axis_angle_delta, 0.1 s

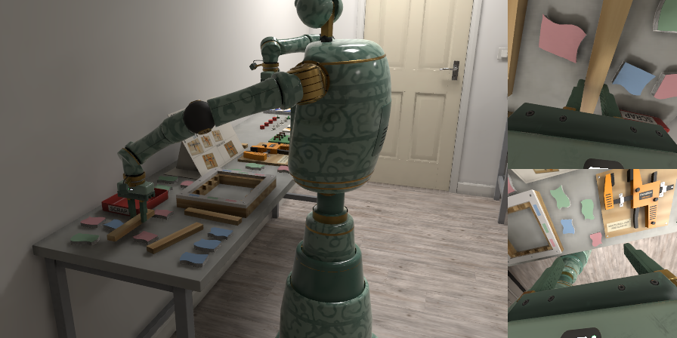R 330 -287 307, 0 0 -100, 0 -100 0, 110. L 542 397 40, 0 0 -100, 100 -2 0, 29. Base. Camera -337 1597 708, 35 -88 -33, -93 -36 -1

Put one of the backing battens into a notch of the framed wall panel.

right position: 0.0 0.0 0.0; rotation: -0.03 -0.80 -0.60 0.1
left position: -1.5 -1.9 3.9; rotation: 0.00 0.00 -1.00 6.7; gripper: 0.0
base: 0.0 0.0 0.0
